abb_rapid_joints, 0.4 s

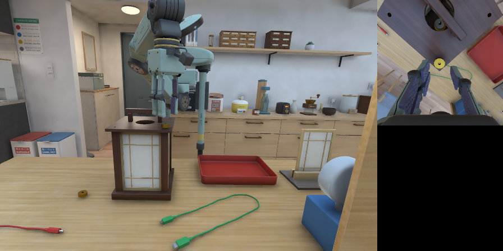R joints 26 124 -96 59 122 -103 162, 814 69 1078, 0 0 -100, -79 62 0, 40. Torso joints 612. Base. Camera 1322 183 1159, -97 -10 -24, -11 99 3
MoveAbsJ [26.3,123.8,-95.8,58.9,122.1,-102.6,162.4], vmax, fine, tool0;
g_MoveTo 40.4;
Set_torso [612.0];
Set_base [0.0,0.0,0.0];

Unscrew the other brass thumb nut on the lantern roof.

MoveAbsJ [28.2,122.4,-94.1,61.7,121.0,-101.2,166.6], vmax, fine, tool0;
g_MoveTo 34.4;
Set_base [0.0,0.1,0.0];
